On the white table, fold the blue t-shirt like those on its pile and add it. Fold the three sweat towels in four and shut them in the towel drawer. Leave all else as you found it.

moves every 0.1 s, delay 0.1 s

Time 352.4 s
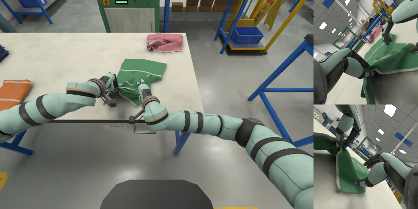C555 R475612343472578555487439578049t513509605i517571606m504571605e566595290 L450607347507594534483534408006t511475605i514456606m503457606e379577273 E500546

R488507490506503506500e486513490
R485510492506503506500e483512491
R485510494506502506500
R488509497505502505500
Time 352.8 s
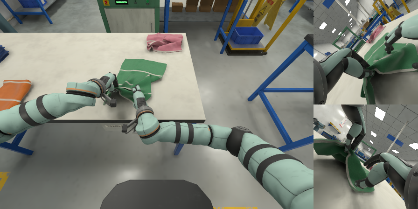C555 R469615339467570564496432573050t513508605i517571606m504571605e560601285 L450607347507594534483534408006t511475605i514456606m503457606e379576273 E500546

R492505506
R496502515501500501500
R499500517
R501499515
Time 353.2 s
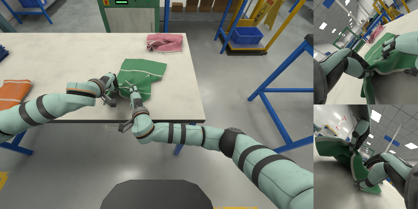C555 R466618344466566567500429570050t513508605i517571606m504571605e555602285 L450607347507594534483534408006t511475605i514456606m503457606e379576273 E500546

R502499511
R502498507
R502498503
hold
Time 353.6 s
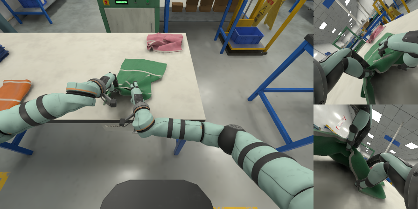C555 R466618348465566566500429571050t513508605i517571606m504571605e554600287 L450607347507594534483534408006t511475605i514456606m503457606e379576273 E500546

hold
R502497493t500496500i500503500m500503500e502499501 L501497499
R503495486t500494500i500506500m500505500 L501496499
R506493481m500505500 L501494499
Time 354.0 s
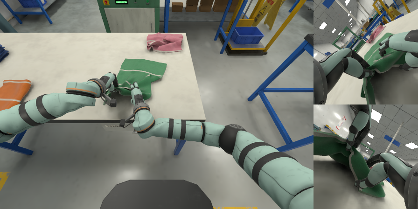C555 R466618346465566566500429571053t513507605i517572606m504572605e555600287 L450606347507594534483534408006t511475605i514456606m503457606e379576273 E500546

R509491478 L501491500500499501500
R513489481498499501500 L502486500499498501500
R517487488496498502500e520498499 L502481501499498500500
R522486492495497504500e526494501 L503476502498497500500
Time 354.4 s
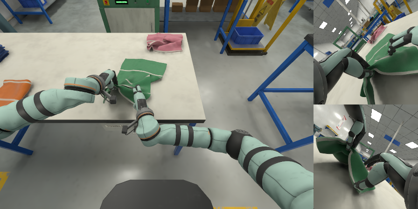C555 R472613338463568563500432573062t513502605i517576606m504576605e563603284 L451601348506594533485533407006t511475605i514456606m503457606e379574276 E500546

R527485494494497504500e531493500 L504471502497496501500
R531484495494497504500e534491499 L506467502497497501500
R532483496494497504500e536488499 L507465502498497501500
R531483497493497505500e535485498 L507465501498496501500
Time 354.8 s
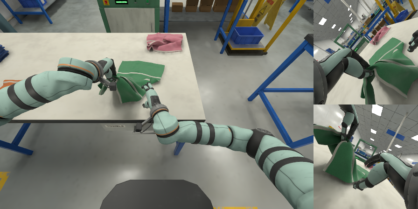C555 R483608336457571556500438578062t513502605i517576606m504576605e573600283 L452589349503595530489530405006t511475605i514456606m503457606e381569280 E500546

R529483499493498505500e532484498 L507466500497496500500
R529482500493500506500e529484497 L509468499497496500500
R528481500492501508500 L510469499497495500500
R528480500491501508500 L512469499497495500500
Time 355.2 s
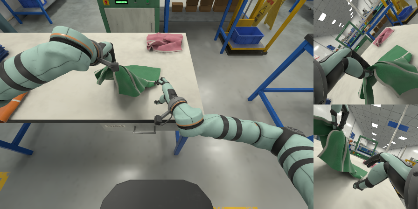C556 R495600335449572547504447585062t513502605i517576606m504576605e588593282 L455575349501597526495526404006t510476605i514456606m503457606e386561288 E500546

R527480500491501508500 L514470499497496500500
R527480500492501508500e526478494 L514470499497495500500
R526480500492502508500e525476494 L515470499497495500500
R523479500491502508500 L516470499497495500500
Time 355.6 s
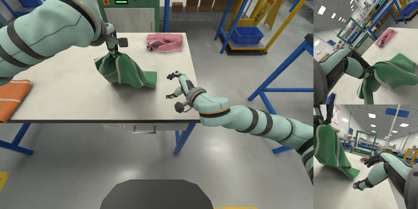C556 R507592335441571538511460591062t513502605i517576606m504576605e600585278 L461563349500598521502521402006t510476605i514457605m503457606e393550295 E500546

R520479500491501508500 L515470499498495500500
R517479500492502509500 L514470499498495500500m501507497
R515479499493503511500 L514471498497495500500
R513479498494503512500 L514471497497495499500
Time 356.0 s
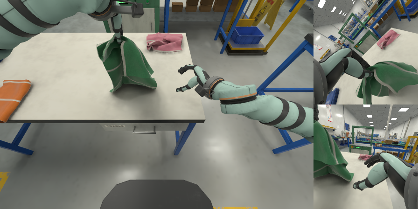C556 R515583335432567531518475595062t513502605i517576606m504576605e609576275 L468550349498598517510517402006t510476606i514457605m503457606e401538300 E500546

R512479497495504513500 L514471496497494499500
R511479496495504514500 L514471495497494499500i502513495
R510480496495504514500e509491491 L514472494498494499500m501508496
R507481496495504512500 L514474493498495500500t505476492
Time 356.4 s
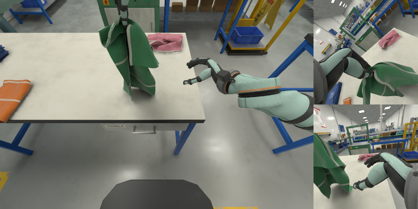C556 R521574334421554529527488595062t513502605i517576606m504576605e614571270 L474538347498599512519512403006t509476606i515458605m503458606e410524301 E500546

R505482496496504511500 L512477494498495500500
R503486496497503509500 L509482495498496499500
R501490497498502506500 L505486496499498499500
R499493498499501503500 L502492497
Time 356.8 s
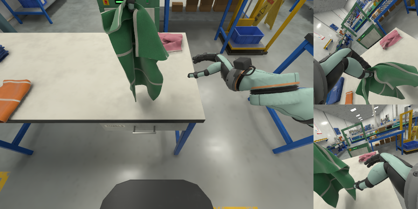C556 R523567333415543531534499594062t513502605i517576606m504576605e617568268 L480529345498600509525509404006t509477606i515459605m505458606e418512299 E500546

L499497498500499500500
hold
hold
hold
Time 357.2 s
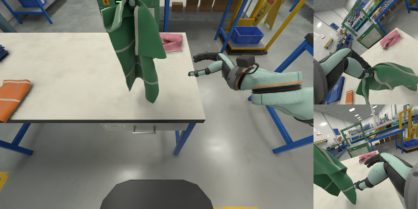C556 R523566333415542531534500594062t513502605i517576606m504576605e617568267 L480528345497600509526509404006t509477606i515459605m505458606e419511299 E500546

hold
R498499498
R497499498 L498499498
hold
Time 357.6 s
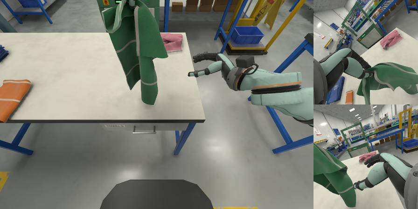C556 R523566333415542531534500594062t513502605i517576606m504576605e617569268 L480528345497600509526509404006t509477606i515459605m505458606e419511299 E500546

hold
R499498499
hold
hold
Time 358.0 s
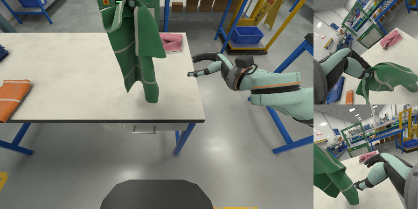C556 R522566333415542531534500594062t513502605i517576606m504576605e616569268 L480528345497600509526509404006t509477606i515459605m505458606e418511299 E500546

hold
hold
hold
hold
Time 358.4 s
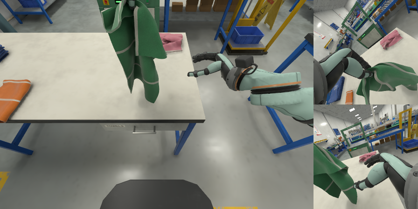C556 R522566333415542531534500594062t513502605i517576606m504576605e616569268 L480528345497600509526509404006t509477606i515459605m505458606e418511299 E500546

hold
hold
hold
hold
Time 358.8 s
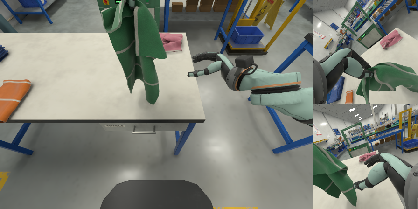C556 R522566333415542531534500594062t513502605i517576606m504576605e616569268 L480528345497600509526509404006t509477606i515459605m505458606e418511299 E500546

hold
hold
hold
hold
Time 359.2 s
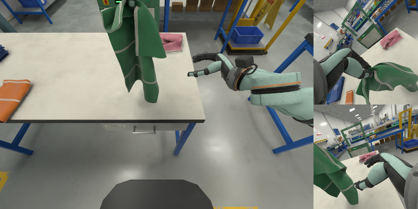C556 R522566333415542531534500594062t513502605i517576606m504576605e616569268 L480528345497600509526509404006t509477606i515459605m505458606e418511299 E500546

hold
hold
hold
hold
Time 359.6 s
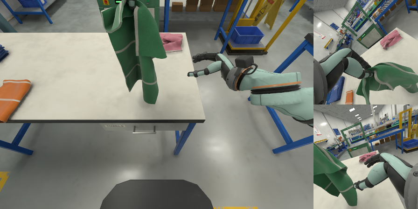C556 R522566333415542531534500594062t513502605i517576606m504576605e616569268 L480528345497600509526509404006t509477606i515459605m505458606e418511299 E500546

hold
hold
hold
hold
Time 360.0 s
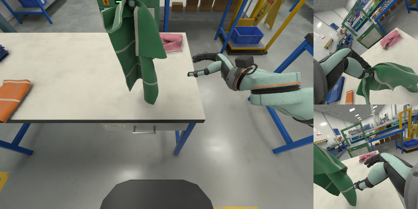C556 R522566333415542531534500594062t513502605i517576606m504576605e616569268 L480528345497600509526509404006t509477606i515459605m505458606e418511299 E500546

hold
hold
hold
hold
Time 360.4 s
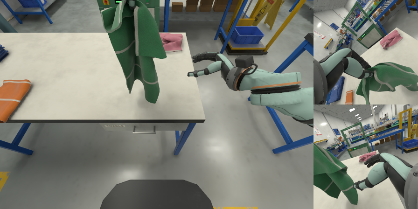C556 R522566333415542531534500594062t513502605i517576606m504576605e616569268 L480528345497600509526509404006t509477606i515459605m505458606e418511299 E500546

hold
hold
hold
hold
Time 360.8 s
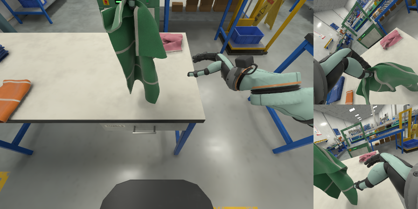C556 R522566333415542531534500594062t513502605i517576606m504576605e616569268 L480528345497600509526509404006t509477606i515459605m505458606e418511299 E500546

hold
hold
hold
hold
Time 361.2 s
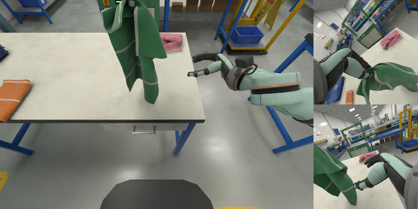C556 R522566333415542531534500594062t513502605i517576606m504576605e616569268 L480528345497600509526509404006t509477606i515459605m505458606e418511299 E500546

hold
hold
hold
hold
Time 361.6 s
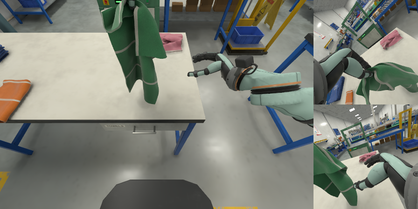C556 R522566333415542531534500594062t513502605i517576606m504576605e616569268 L480528345497600509526509404006t509477606i515459605m505458606e418511299 E500546

hold
hold
hold
hold
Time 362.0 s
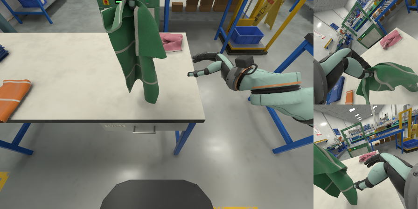C556 R522566333415542531534500594062t513502605i517576606m504576605e616569268 L480528345497600509526509404006t509477606i515459605m505458606e418511299 E500546

hold
hold
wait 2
R498498499500501500500t500502500i500498500m500497500 L498499500500498500500
R496498500501503501500t500501500i501500500m500499500 L498499502500495500500
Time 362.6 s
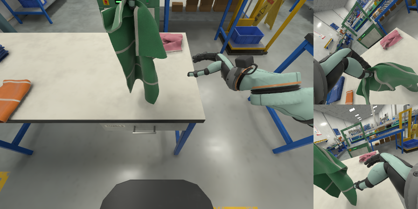C556 R522566333415542531534500594062t513502605i517576606m504576605e616569268 L480528345497600509526509404006t509477606i515459605m505458606e418511299 E500546

R494498500501505502500t500507500i500496500m500497500 L499500503500491500500
R493498500501507502500t500503500i500497500 L500501503500489500500
R491497500501508501500t500505500m500498500e480522513 L499500504500487500500
R489497500501509502500t500499500e474529514 L499500505500486500500
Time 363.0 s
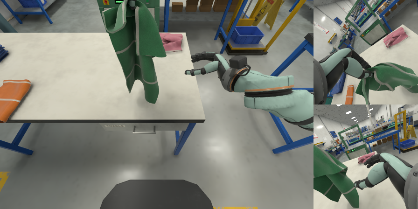C556 R520566334417540539542500591054t513506605i518573606m504573605e610576273 L479529347496600508540509409006t508477606i515460605m505458606e423507298 E500546

R489497500502510502500e469533513 L499501504500486499500i501511495e515485494
R489498500502509502500e466534512 L499501504500485499500e517482491
R488497500501509502500e463532510 L499499504501485500500e519484492
R488497500501510502500e459530508 L499499504501486500500e520488493
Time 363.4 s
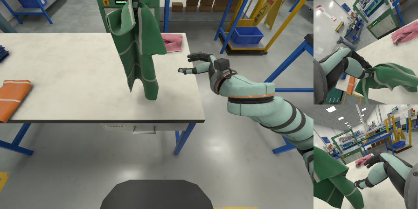C556 R516565334421536550553499585054t513506605i518573606m504573605e600587277 L479531349495600507557508419006t508477605i518460605m505457606e428501295 E500546

R487496499502510502500e458528505 L499500503500486500500e521491495
R487497499502509502500e456527502 L499501503500485500500
R487497500502509502500e456524500 L500499503501486500500e523494495
R486497500502510502500e456520498 L500499502501487500500
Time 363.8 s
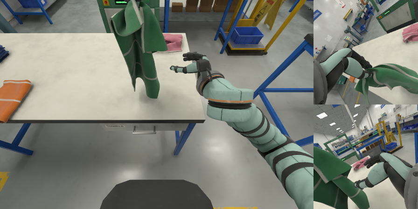C555 R511564335428533561565500576055t513506605i517573606m504573605e581600279 L479531352493600505574509434005t507477605i518461605m505457606e437496293 E500546

R486496499503512503500e455516496 L499499502500488500500e521496495
R485497498503514503500e456513495 L499500502500490500500
R485497498503514502500e461507497 L499499501500491500500
R484496499504514502500 L499499501500491500500
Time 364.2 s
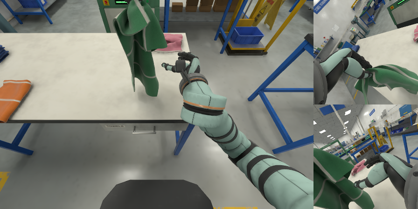C555 R506564336439528574577500563055t513506605i517573606m504573605e561608277 L479532353492600504585509449005t506476605i518461604m505457606e446494290 E500546

R484496499504514502500 L500500502501492500500
R484497499504514502500 L500499502501492500500
R484497499504513502500 L500499500500492500500
R486497498503511502500 L500499499500493500500
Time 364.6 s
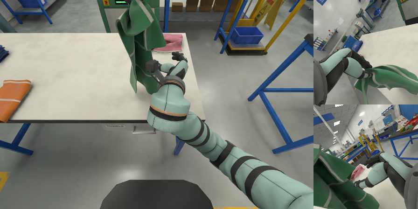C555 R500562336456522587589500545055t513506605i517573606m504573605e545608277 L479532355492600503591509461004t505476605i518461604m505457606e452496290 E500546

R489497498502509501500 L499498499501494500500
R492497499502506501500 L500498499501496500500
R496498499501503501500
hold
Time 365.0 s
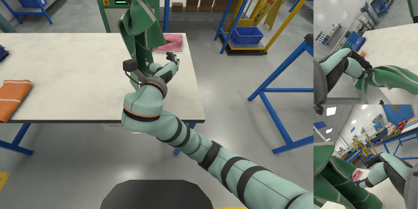C555 R495562336469517593595500532055t513506605i517573606m504573605e536607276 L479532355492600503595509469004t505476605i518461604m505457606e456497290 E500546

hold
hold
hold
hold
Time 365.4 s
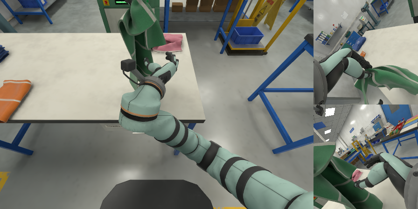C555 R495562336469517594595501531055t513506605i517573606m504573605e535607275 L480532355492600503595509469004t505476605i518461604m505457606e456497290 E500546

R501499499
hold
hold
hold
